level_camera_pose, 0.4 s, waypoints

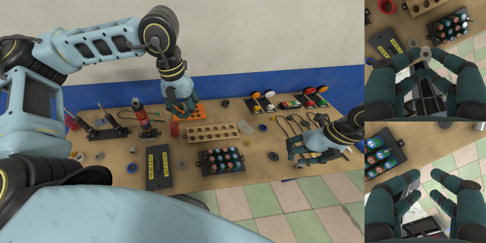R 392 407 151, 0 100 0, 94 0 -33, 14, tips 18 -15 131, 19 15 131, -19 15 131, -19 -14 131. L 7 303 257, 21 98 -4, 94 -22 -27, 9, tips 19 13 131, 19 -12 131, -19 -5 130, -19 6 130. Base. Camera 1447, 0 81 58, 100 0 0
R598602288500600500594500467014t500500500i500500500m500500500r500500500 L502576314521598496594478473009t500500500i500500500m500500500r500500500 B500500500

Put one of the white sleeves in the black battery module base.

R598602288500600500594500467015i500501500 L517578302526597501541490409000t500490497i500516493m500511494r500489494
